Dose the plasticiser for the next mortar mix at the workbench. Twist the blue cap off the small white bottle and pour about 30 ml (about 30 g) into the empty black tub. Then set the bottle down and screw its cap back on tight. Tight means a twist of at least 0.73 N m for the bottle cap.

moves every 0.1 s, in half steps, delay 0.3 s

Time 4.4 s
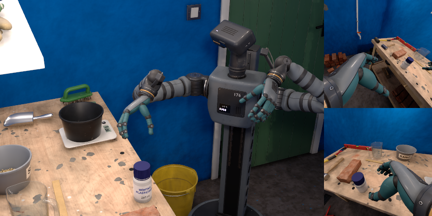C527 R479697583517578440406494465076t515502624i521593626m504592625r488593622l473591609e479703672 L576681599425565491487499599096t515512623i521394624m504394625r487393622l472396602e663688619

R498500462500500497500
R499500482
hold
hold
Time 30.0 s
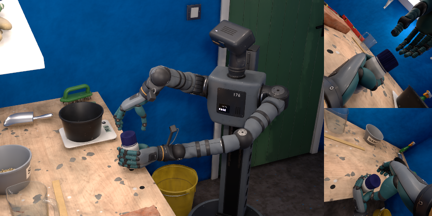C527 R472700599500600500401500511070t515504624i521589625m504589625r488590621l473592608e500675660 L462726604405495532531514594017t518473621i522434623m506449622r488437622l474416609e579726622

L504500498500488503500t501477493i499508498m499506497
Lt500498500i500501500m500501500
Lt500501500i500499500m500499500r500499500l500499500
Li500498500m501498500r500498500l500498500
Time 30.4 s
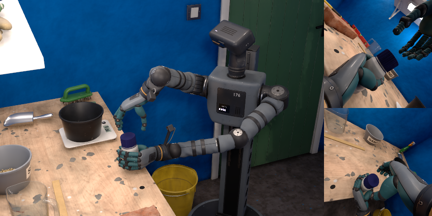C527 R472700599500600500401500511070t515504624i521589625m504589625r488590621l473592608e500675660 L461727601401490514512514598017t518473621i522434623m506449622r488437622l474416609e576728626

Lt500499499i500498500m501498499r500497500
Lt500500499i500498500m501497500r500496500l501499500
Lt499508502i500490502m500486502r500488500l500491499
Lt498517502i500480502m499473503r500481500l500489497
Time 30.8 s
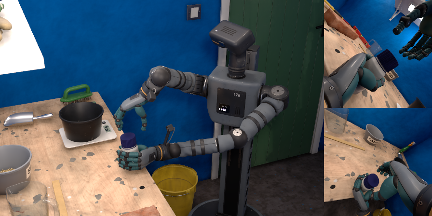C527 R472700599500600500401500511070t515504624i521589625m504589625r488590621l473592608e500675660 L461727601401490513511514598023t518477622i522431623m506447622r488436622l474415609e575729627

Lt497522502i499475501m499477503r500483500l499490497
Lt498513501i499487500m499481501r500488500
Lt499503500i499499500m499490500
Lt500496500i500506500m499494500l499499500
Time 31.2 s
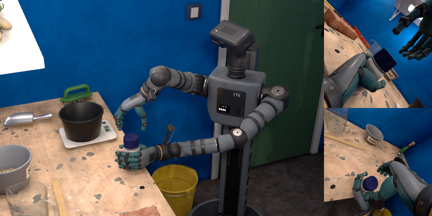C527 R472700599500600500401500511070t515504624i521589625m504589625r488590621l473592608e500675660 L461727601401490513511514598042t517485623i522421625m506433624r488425622l473406607e575729627

L507498500501500498500t500495500i500506500l499501501
L512498501502500494500l500503501
L517498500502500491500l500503501
L519498501501500488500l500503501
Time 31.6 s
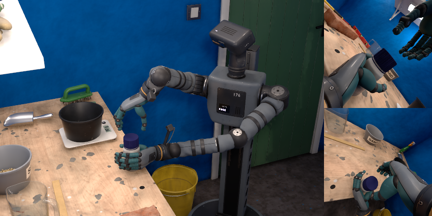C527 R472700599500600500401500511070t515504624i521589625m504589625r488590621l473592608e500675660 L461727601401490513512514598067t515495624i521411625m504414625r488413622l473403606e575729627

L516500502502500491500l499501500
L509500502501500496500l499501500
Ll499499500
hold
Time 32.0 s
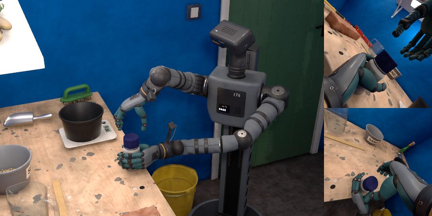C527 R472700599500600500401500511070t515504624i521589625m504589625r488590621l473592608e500675660 L464727601401497513512511599064t515493624i521414625m504414625r488413622l473410609e579728623

hold
Ll500500499
Ll500501500
L505498504
